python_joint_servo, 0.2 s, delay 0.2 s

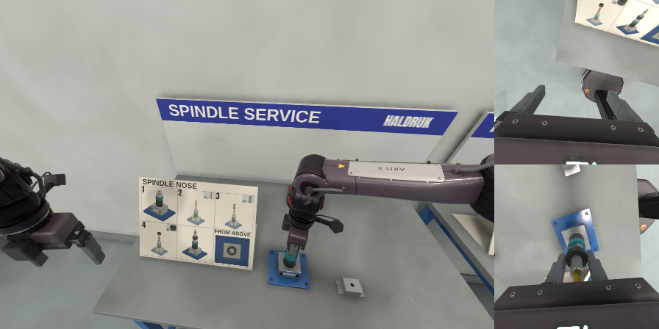R joints 100 37 -113 103 -72 4 86, 468 -157 158, 0 0 -100, -93 36 0, 37. L joints 0 131 0 127 -62 31 135, 362 363 313, 0 0 -100, 0 -100 0, 110. Torso joints 843. Base. Camera 144 -2 718, 80 -3 -61, -3 -100 0
right.servo_j([1.743, 0.647, -1.965, 1.793, -1.254, 0.068, 1.498])
right.gripper.move(0.037)
left.servo_j([0.003, 2.281, -0.002, 2.218, -1.091, 0.549, 2.354])
left.gripper.move(0.110)
torso.move(0.843)
base.move(0.000, 0.000, 0.000)

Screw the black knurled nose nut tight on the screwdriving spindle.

right.servo_j([1.747, 0.646, -1.969, 1.798, -1.253, 0.068, 2.391])
right.gripper.move(0.027)
left.servo_j([0.005, 2.282, -0.003, 2.219, -1.091, 0.549, 2.354])
